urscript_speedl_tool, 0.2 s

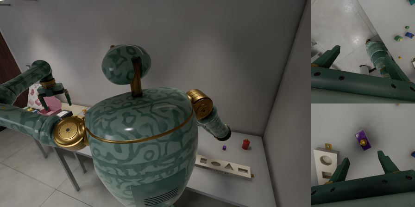R 150 791 917, -1 100 0, -4 0 100, 71. L -578 395 766, 0 100 0, 95 0 30, 110. Base. Camera 899, -4 49 87, 100 8 0

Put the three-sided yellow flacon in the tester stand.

speedl(in_tool([0.000, 0.000, 0.000, 0.00, 0.00, 0.00]), a=5) # right
rq_move(90) # right
speedl(in_tool([0.000, 0.000, 0.000, 0.00, 0.00, 0.00]), a=5) # left
rq_move(0) # left
set_base([0.001, 0.002, 0.00])
